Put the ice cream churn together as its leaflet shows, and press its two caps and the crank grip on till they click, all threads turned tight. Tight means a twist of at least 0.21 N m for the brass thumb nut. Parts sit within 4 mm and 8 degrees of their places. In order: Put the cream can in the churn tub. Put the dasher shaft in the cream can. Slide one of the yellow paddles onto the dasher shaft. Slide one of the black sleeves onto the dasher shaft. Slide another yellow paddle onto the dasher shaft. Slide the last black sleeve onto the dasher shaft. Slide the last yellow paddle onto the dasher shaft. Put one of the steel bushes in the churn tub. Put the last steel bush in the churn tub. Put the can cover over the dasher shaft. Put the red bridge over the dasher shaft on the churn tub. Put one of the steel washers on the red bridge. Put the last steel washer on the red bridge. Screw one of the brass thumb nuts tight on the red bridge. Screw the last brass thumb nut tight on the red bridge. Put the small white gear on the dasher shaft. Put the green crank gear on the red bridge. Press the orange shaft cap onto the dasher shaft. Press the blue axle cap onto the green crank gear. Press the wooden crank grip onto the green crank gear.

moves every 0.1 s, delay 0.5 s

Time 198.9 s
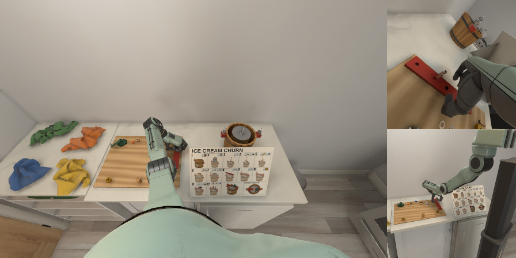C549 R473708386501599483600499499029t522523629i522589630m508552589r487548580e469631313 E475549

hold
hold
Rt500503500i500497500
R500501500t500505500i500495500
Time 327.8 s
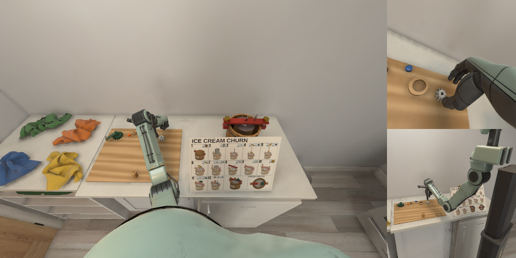C549 R448673400500600500542500591052t519521649i531592650m508591650r487548580e471646296 E475549

R500514500
R500510500
hold
hold
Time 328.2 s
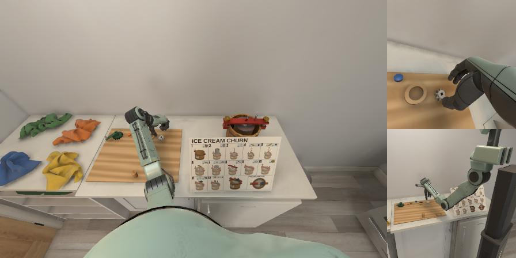C549 R448674399500600500565500576052t519521649i531592650m508591650r487548580e467642300 E475549

hold
hold
R500506499500501500500
R501513499
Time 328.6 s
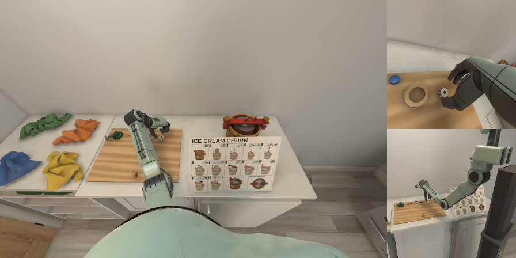C549 R448678400500600500569500573052t519521649i531592650m508591650r487548580e467642300 E475549

R501518499500501500500
R500518500
R499514500
R500509500
R500505500
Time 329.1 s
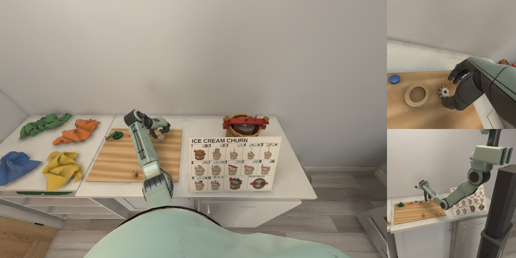C549 R448681399500600500569500572052t519521649i531592650m508591650r487548580e467642299 E475549

hold
hold
hold
R500500500t500504500i500496500m500497500
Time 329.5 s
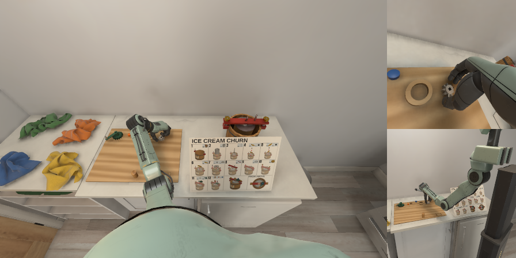C549 R448687399500600500570500572052t519521649i531592650m508591650r487548580e467643298 E475549

R500501500t500505500i500494500m500495500
Rt500505500i500494500m500495500
Rt500505500i500494500m500495500
Rt500504500i500494500m500495500
Rt500504500i500494500m500495500
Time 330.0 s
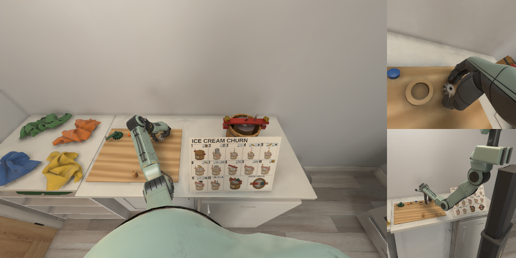C549 R448687399500600500570500572050t519522649i531591650m508591650r487548580e468643298 E475549

Rt500505500i500494500m500495500
Rt500500499i500499500m500495500
Rt500502499i500497499m500499500
Rt501508498i499495498m500499499r500500499
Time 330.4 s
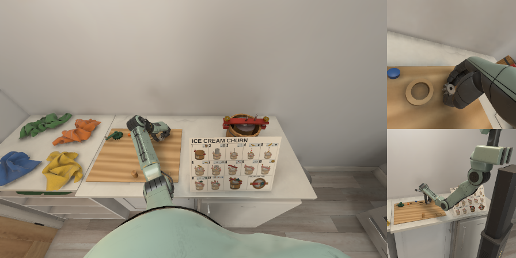C549 R448688399500600500570500572036t519528649i531582650m508584650r487548580e468643298 E475549

Rt501514497i499493498m500497498r500500496
Rt501516497i499492498m500495498
Rm499494498r500500496
Rr500500497
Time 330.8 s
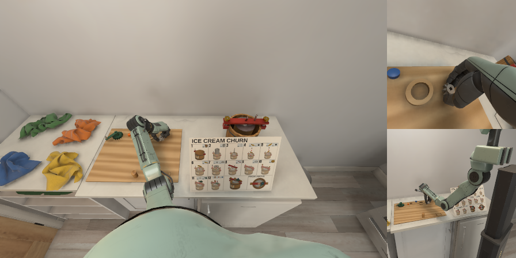C549 R448688399500600500570500572033t519528649i531580650m508579650r487548580e467643298 E475549

R500498500t502514497i499491498r500500497
R501488500r500501497
R502476500
R509463500500498500500r500501497
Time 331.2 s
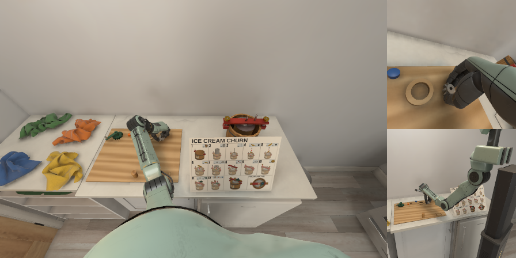C549 R448688399500600500570500572030t519530648i531579650m508580649r487548576e468643298 E475549

R517456500500495500500t502515497m500494498r500501497
R529459500500491500500t502516497r500501497
R540467500499489499500r500501498
R547474500499487499500r500501499
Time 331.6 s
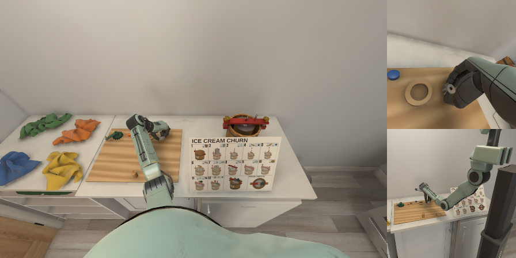C549 R448682399500600500569500572030t519530648i531579650m508579649r487549572e467643298 E475549

R549478500500486500500
R550480500500486500500
R550479500500486500500
R549480500500486500500
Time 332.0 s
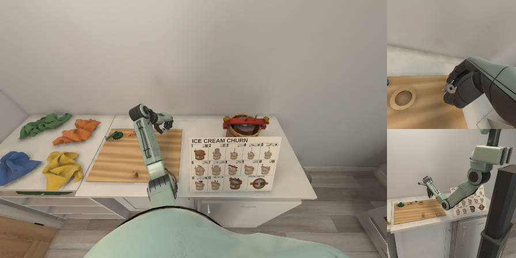C549 R460665399500600500560500580030t519531649i531579650m508579649r487551568e473644300 E475549

R549480500499486500500
R550479500499486500500
R550479500500486500500
R550480500500487500500
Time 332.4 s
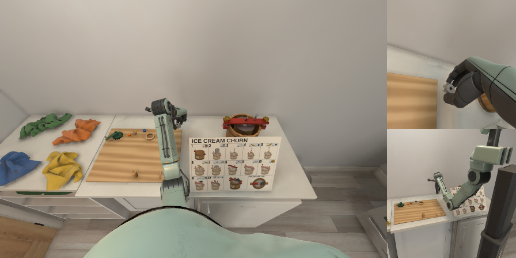C549 R482656399500600500541500591030t519531649i531579650m508579649r487551568e486646300 E475549

R550479499500487500500
R550479499500486500500
R549479500500486500500
R549479500500486500500
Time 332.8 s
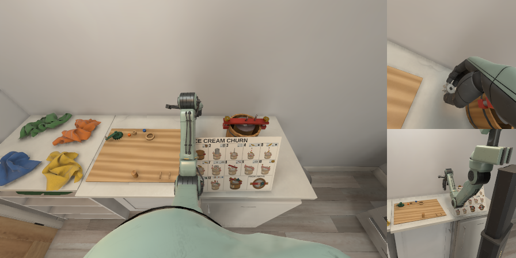C549 R504647399500600500520500598030t519531649i531579650m508579649r487551568e499644303 E475549

R550479500500486500500
R550480500500486500500
R549479500500486501500
R549479500500486501500
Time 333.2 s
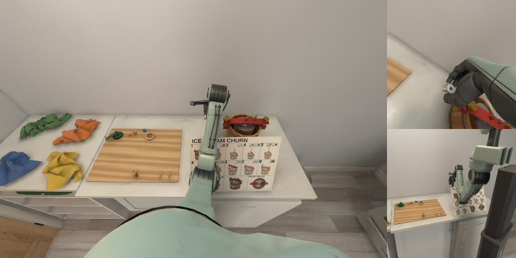C549 R526638399500600500499500600030t519531649i531579650m508579649r487551568e514638308 E475549

R550479500500486500500
R550480500500487500500
R547483499501487500500
R537499499501489500500
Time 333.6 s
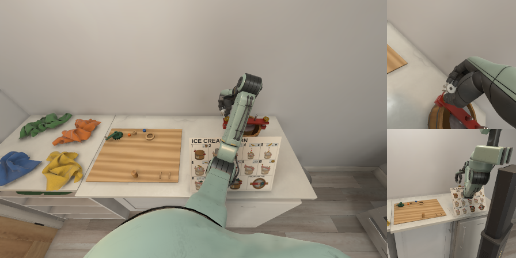C549 R548629399500600500477500597030t519531649i531579650m508579649r487551568e531627313 E475549

R525515500500493499500
R512521500500497499500
R503516500
R499509500
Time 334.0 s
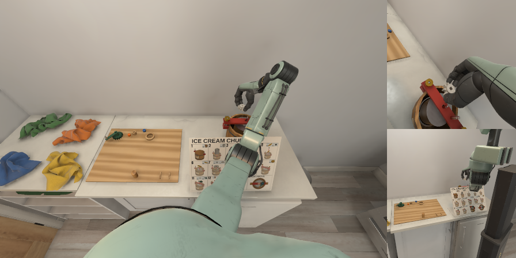C549 R569620399499600499457500590030t519531649i531579650m508579649r487551568e547610316 E475549

R500502500
hold
hold
R499500500
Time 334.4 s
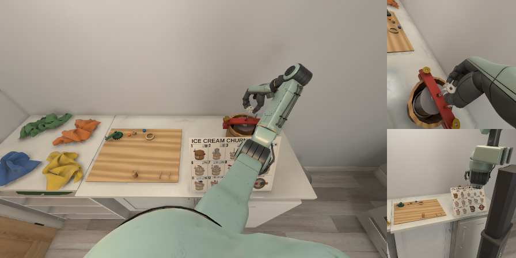C549 R576627399500600499451501587030t519531649i531579650m508579649r487551568e550609314 E475549

hold
hold
hold
R500507500
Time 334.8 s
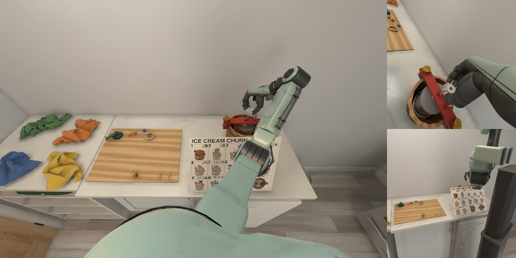C549 R576628399500600500451500587030t519531649i531579650m508579649r487551568e550609314 E475549

R500514500500501500500
R499516500
R499514500500501500500
R500512499
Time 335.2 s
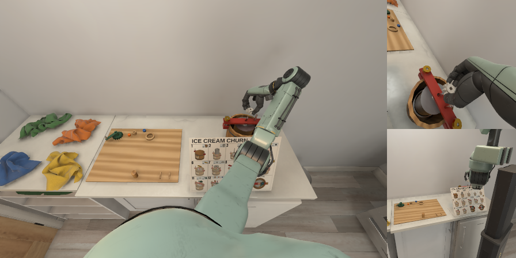C549 R576628399500600500451500587030t519531649i531579650m508579649r487551568e550609314 E475549

R500511499
R500510500
R500510500
R500509500
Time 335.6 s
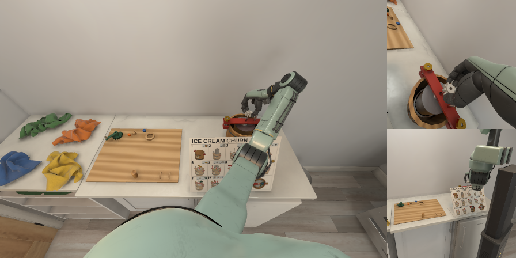C549 R576634399500600499452501588030t519531649i531579650m508579649r487551568e549613313 E475549

R500508500
hold
hold
hold
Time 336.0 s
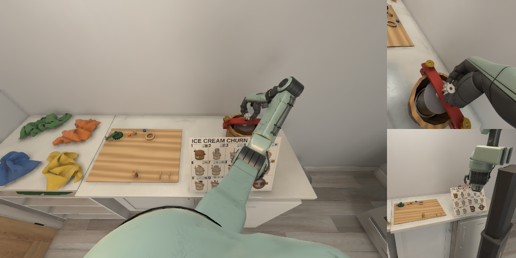C549 R576639399500600499452501588030t519531649i531579650m508579649r487551568e548615312 E475549

R499503500
R498507500
R499508500
R499506500
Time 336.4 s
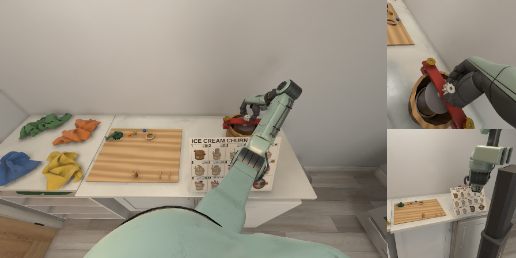C549 R576641399500600499452501588030t519531649i531579650m508579649r487551568e548615311 E475549

hold
hold
hold
hold
Rt502512497i499493498m500496498
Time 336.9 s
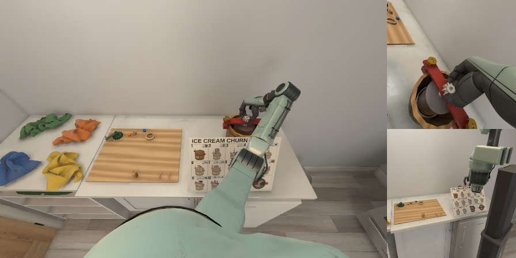C549 R576644399500600499452501588030t519531649i531579650m508579649r487551568e547617311 E475549

R500499499t501504499i500498499m500498499
Rt500499500i500501500m500501500
R500499500
Ri500501500m500501500
R500498500t500499500i500501500m500501500
R499488500t500497500i500503500m500503500
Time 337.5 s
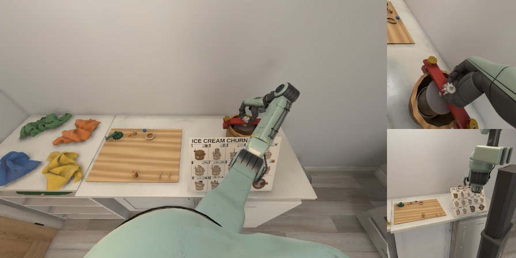C549 R576644399500600499452501588031t519530649i531579650m508580649r487551568e547617311 E475549

R494478500t500493500i500507500m500506500r500499503
R478478501500501499500t500492500i500509500m500509501r500498507
R460485501500501498500t500496500r500497508
R449492502501501498500m500503500r500499507
R445497503501501498500r500500505
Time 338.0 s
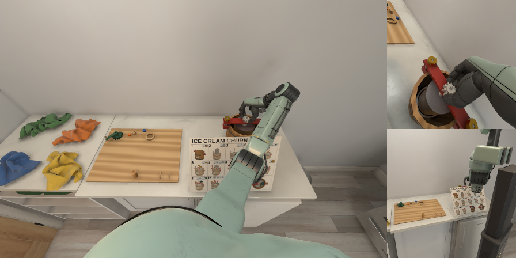C549 R576643399500600499452501588034t519528649i531581650m508582649r487551568e547616311 E475549

R446499502501501498500r500500503
R446499502501501499500
R447500502500502499500
R447502502500502499500
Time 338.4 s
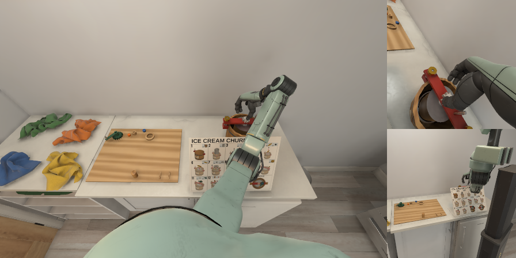C549 R564635400502600500453501588050t519521649i531591650m508591650r487548575e539621312 E475549

R446503502500501499500
R446504501
R447505501500501500500
R447506500
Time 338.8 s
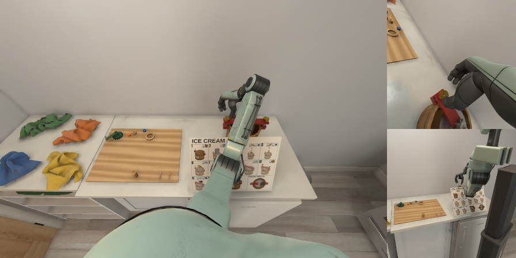C549 R540634401505600502455500590050t519521649i531591650m508590650r487548579e526630313 E475549

R447507500
R448509500500501501500
R448510500
R448511499500501501500
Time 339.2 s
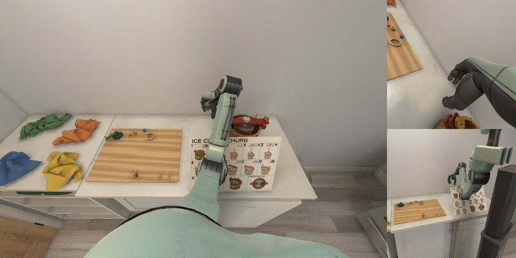C549 R517636401507600502457501590050t519521649i531591650m508590650r487548579e513635312 E475549

R448512499500501502500
R448511499
R449512499500501502500
R449512499499501502500
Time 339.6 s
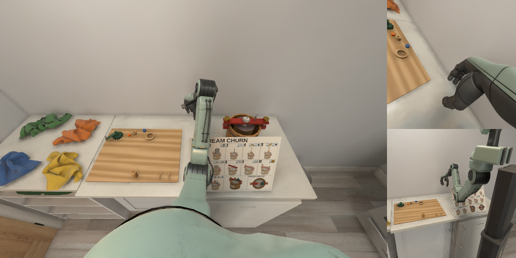C549 R494639401506600502459501591050t519521649i531591650m508590650r487548579e500638310 E475549

R448512500
R448511500500501502500
R449512499
R449512500500501501500
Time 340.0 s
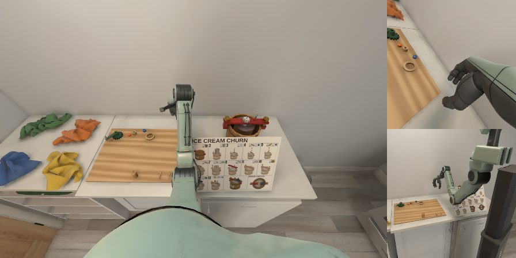C549 R471644401505600502460500592050t519521649i531591650m508590650r487548579e489641307 E475549

R448512500500501501500
R449512501
R449513502501501502500
R449512502501502502500
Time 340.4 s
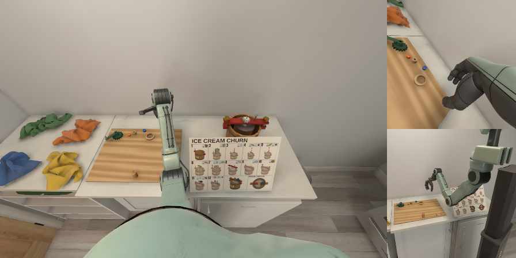C549 R448650401502600500462501592050t519521649i531591650m508590650r487548579e478640306 E475549

R449513502
R449513503501501501500
R449513503501501501500
R449512504501502500500
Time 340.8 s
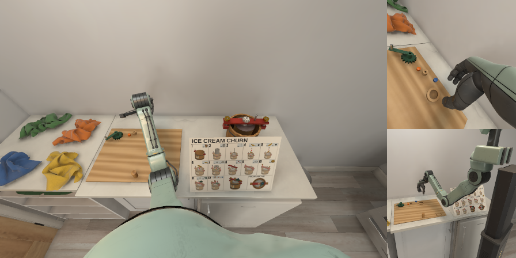C549 R425655401501600499463501593050t519521649i531591650m508590650r487548579e468638305 E475549

R451512504501502500500
R453512504
R460514503501501501500
R468516503
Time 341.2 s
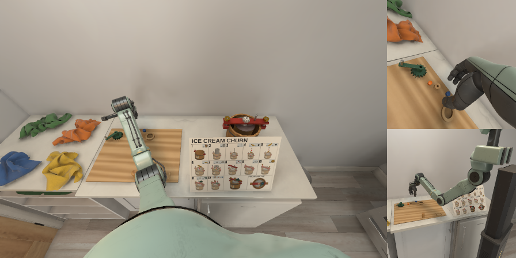C549 R402661402500600499465501594050t519521649i531591650m508590650r487548579e456632306 E475549

R480517502501501501500
R493516502
R500511501
hold
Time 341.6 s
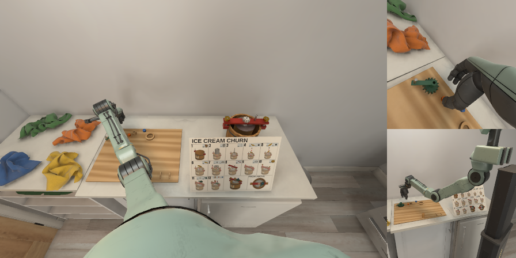C549 R381667404501600499467501594050t519521649i531591650m508590650r487548579e444620309 E475549

hold
R501500500
hold
hold
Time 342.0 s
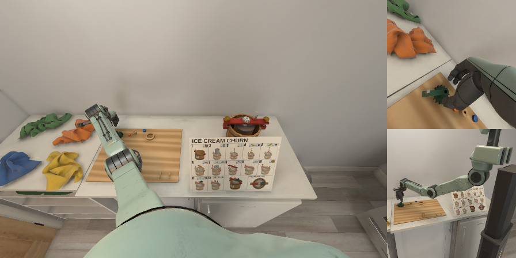C549 R374674404501600499468501595050t519521649i531591650m508590650r487548579e441615310 E475549

hold
R500506501t500503500i500497500m500498500
R500513500t500506500i500494500m500495500
R500517500
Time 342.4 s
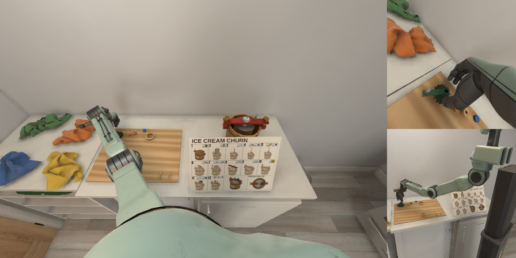C549 R374675404500600500468500595050t519521649i531591650m508590650r487548579e441616310 E475549

R500518500t500503500i499498500m500499500
R500515500t501507498i499496499m500497499r500500498
R501510500t500501500i500498500m500499500r500500501
R500505500i501500500r500500501
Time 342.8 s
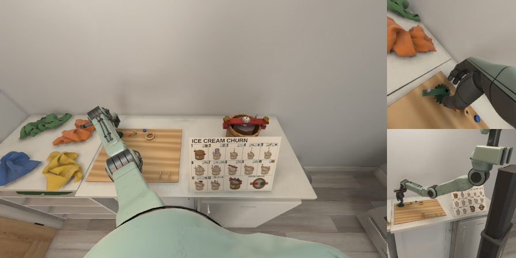C549 R374677405500600500468500595045t519524649i531588650m508588650r487548579e441615310 E475549

Ri500501500
Ri500501500
R500499500
Rt500503500i500498500m500499500
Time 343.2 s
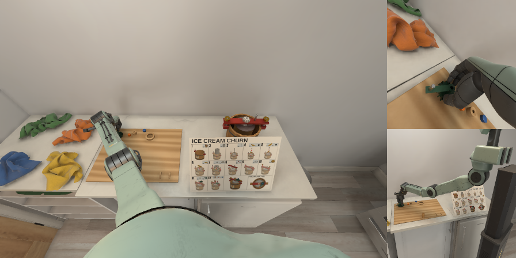C549 R374684404500600500468500595035t520530648i530583650m508585649r487548579e441614310 E475549

Rt500506500i500495500m500495500
R500501500i500495500
Rt500505500i500495500m500495500
Rt500505500i500495500m500495500
Rt500505500i500495500m500495500
Rt500505500i500495500m500495500
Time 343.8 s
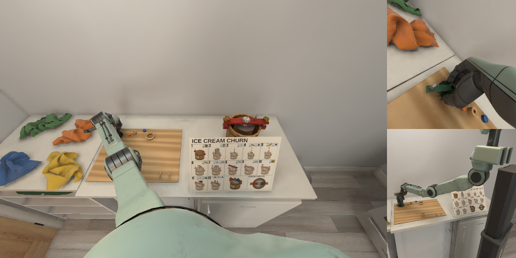C549 R374684405500600500468500595035t519529649i531583650m508584650r487548580e441614311 E475549

Rt500505500i500495500m500495500
Rt500501500i500495500m500495500
Rt500503499i500499500m500499500
Rt501510497i499497498m500497498r500500498
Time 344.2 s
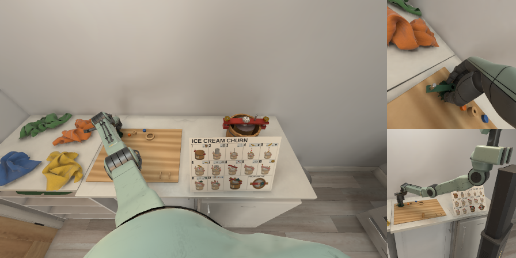C549 R374685405500600500468500595022t519536649i531576650m508577650r487548580e440614311 E475549

Rt502518494i498494497m499494496r500500496
Rt502521493i498491497m499491496
Rr500500496
Rr500500497
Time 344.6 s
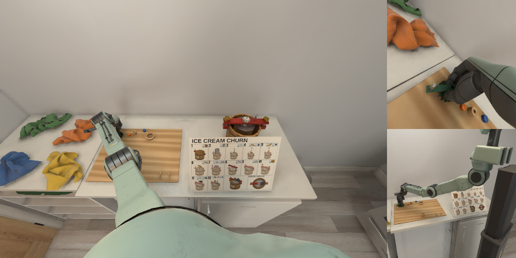C549 R374684405500600500468500595016t519537649i531572651m508573650r487548580e440614311 E475549

R500498500r500500497
R501488500m500492497r500501497
R504477500
R513474500r500501497
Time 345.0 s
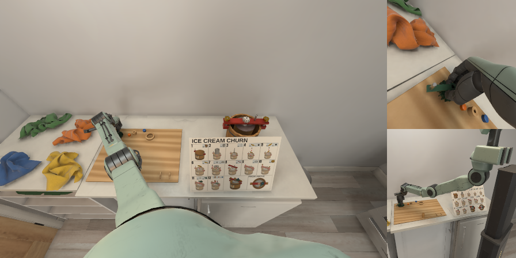C549 R374685405500600500468500595013t520540648i531572650m508573649r487548575e441614311 E475549

R523477499
R529480499t501518494r500501497
R538483499
R547485499499499500500
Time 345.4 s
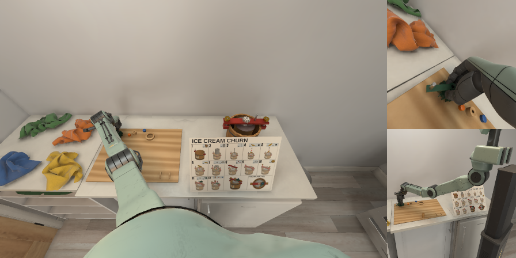C549 R375680404500600500468500595013t520540648i531572650m508573649r487549571e442616309 E475549

R552486499r500501499
R553486499499499499500
R554487499
R554486499499499499500
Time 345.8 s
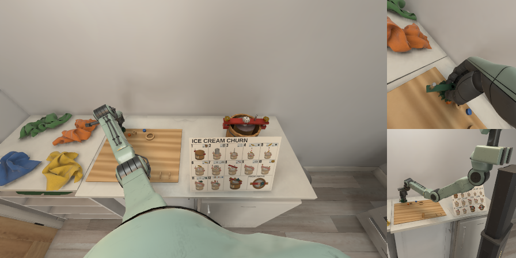C549 R387671404500600501468499595013t519540648i531572650m508573650r487550568e450627307 E475549

R553486498
R554486499
R554486499499499500500
R554486499
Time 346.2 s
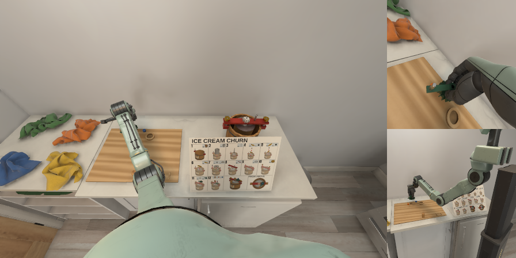C549 R410665404500600501467499594013t519541648i531572650m508573650r487551567e462636304 E475549

R554486499
R553486499500499499500
R554486499
R554486499
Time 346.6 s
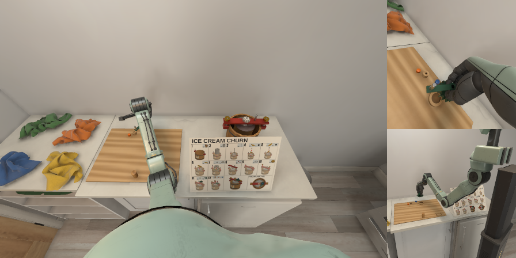C549 R433658403499600500466499594013t519541648i531572650m508573650r487551567e473641304 E475549

R554485499499499500500
R554485499
R553486499
R553486499
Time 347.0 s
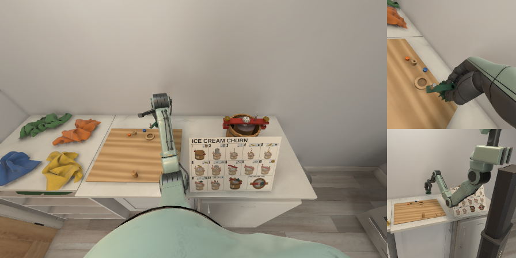C549 R456652402500600501464499593013t519541648i531572650m508573650r487551567e484643304 E475549

R553485499499499499500
R553485499
R553486498
R552485498500500500500i498490496
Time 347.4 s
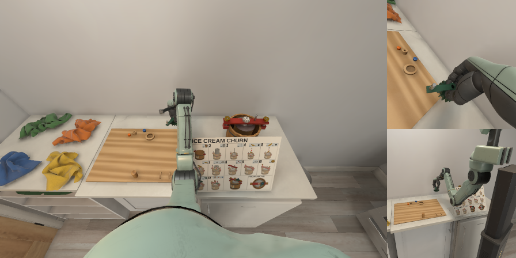C549 R480646402499600501463499593013t519541648i531572650m508573650r487551567e496641307 E475549

R552485499500499500500
R553486498
R553486498
R552485498
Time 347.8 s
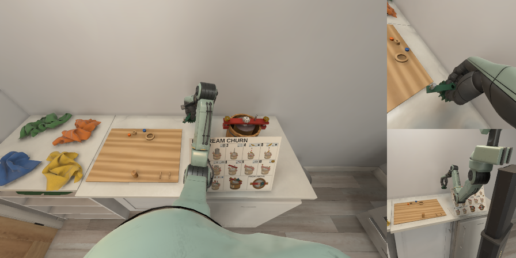C549 R503640401500600500462500593013t519541648i531572650m508573650r487551567e508638310 E475549

R552485499
R553485499500499499500
R552485498
R553485498
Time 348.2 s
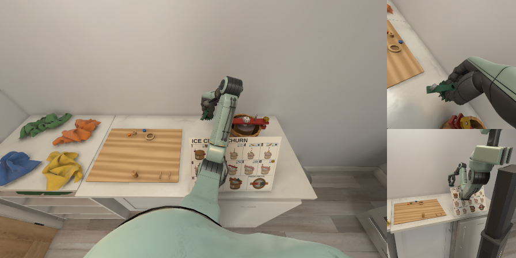C549 R526634400500600500461500592013t519540648i530571650m508573650r487551567e521632312 E475549

R552486498500499500500
R552485498
R552485498
R552486498
